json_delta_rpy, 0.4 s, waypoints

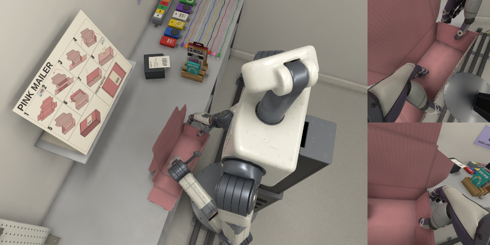R 281 -143 820, 20 28 -94, 86 -51 3, 63, tips 18 14 126, 19 92 126, 4 91 125, -13 95 121, -28 97 106. L 261 57 799, -40 -2 -91, -77 55 33, 96, tips 15 9 123, 21 -102 125, 4 -103 125, -13 -105 122, -27 -101 104. Base. Camera 163 412 2122, 13 -40 -91, -94 -33 1

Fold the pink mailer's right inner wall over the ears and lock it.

{"right": {"position": {"x": -1.2, "y": 5.9, "z": -6.7}, "rotation": {"roll": -18.2, "pitch": -2.3, "yaw": -5.4}, "grip": 0.92, "thumb": {"thumb_x": -3.4, "thumb_y": -19.6, "thumb_z": -1.1}, "index": {"index_x": 2.0, "index_y": 5.6, "index_z": -1.1}, "middle": {"middle_x": 0.0, "middle_y": 6.0, "middle_z": 0.0}, "ring": {"ring_x": 0.0, "ring_y": 3.0, "ring_z": 0.0}, "little": {"little_x": 0.1, "little_y": 1.8, "little_z": -0.9}}, "left": {"position": {"x": -2.0, "y": 2.9, "z": -6.9}, "rotation": {"roll": 0.7, "pitch": 2.0, "yaw": 0.2}, "grip": 0.85, "thumb": {"thumb_x": -0.6, "thumb_y": -4.5, "thumb_z": 0.2}, "index": {"index_x": 0.1, "index_y": -0.1, "index_z": 0.0}, "middle": {"middle_x": -0.1, "middle_y": 0.2, "middle_z": 0.0}, "ring": {"ring_x": -3.0, "ring_y": 4.1, "ring_z": 0.9}, "little": {"little_x": -0.2, "little_y": -1.4, "little_z": -0.8}}}
